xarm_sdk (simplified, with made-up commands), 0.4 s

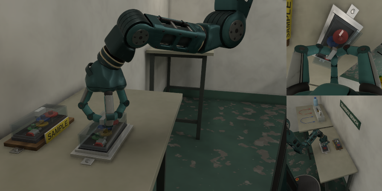R 357 309 45, -1 3 -100, -98 -17 0, 13, tips 0 -19 133, 11 6 132, -11 7 132. Base. Camera 37 798 315, 39 -86 -32, -91 -41 1
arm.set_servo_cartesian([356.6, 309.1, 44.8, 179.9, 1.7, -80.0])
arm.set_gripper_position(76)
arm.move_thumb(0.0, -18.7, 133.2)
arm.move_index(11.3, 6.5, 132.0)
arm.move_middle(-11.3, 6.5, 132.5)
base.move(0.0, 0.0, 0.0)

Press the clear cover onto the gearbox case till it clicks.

arm.set_servo_cartesian([359.2, 311.4, 43.7, 179.2, 1.5, -80.1])
arm.set_gripper_position(1)
arm.move_thumb(0.0, -10.6, 132.7)
arm.move_index(6.4, 4.3, 130.7)
arm.move_middle(-6.4, 3.3, 130.6)
base.move(0.1, 0.0, 0.0)
